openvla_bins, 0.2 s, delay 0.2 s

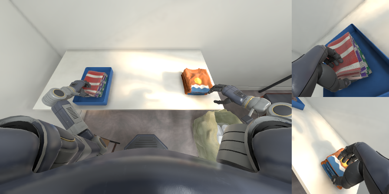R 387 -2 556, -19 15 97, -46 -89 5, 45, tips 15 17 124, 21 77 126, 4 76 125, -12 76 122, -28 79 109. L -402 -45 675, 0 30 96, 0 96 -30, 44, tips 15 -17 124, 21 -77 126, 4 -77 126, -13 -77 121, -28 -78 110. Base. Head 0 62. Camera 666, 0 -47 -88

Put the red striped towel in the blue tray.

128 128 128 128 128 128 119 128 128 128 128 128 128 128 128 128 128 128 128 128 128 128 128 129 128 127 128 128 118 128 128 128 128 128 128 128 128 128 128 128 128 128 128 128 128 128 128 128 128
